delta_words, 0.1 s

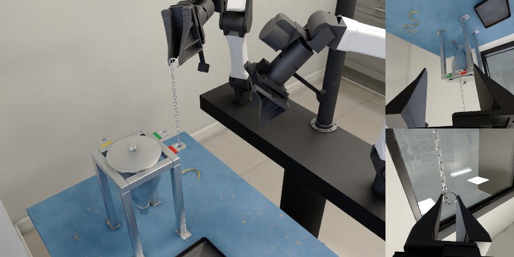R -57 422 786, -39 2 -92, 90 -22 -38, 23. L 140 597 825, -65 76 -7, 9 -1 -100, 75. Camera 930, -3 61 79, 100 5 0

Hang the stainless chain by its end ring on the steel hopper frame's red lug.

R down 10 near 1 tipaway 0 close 2 L right 0
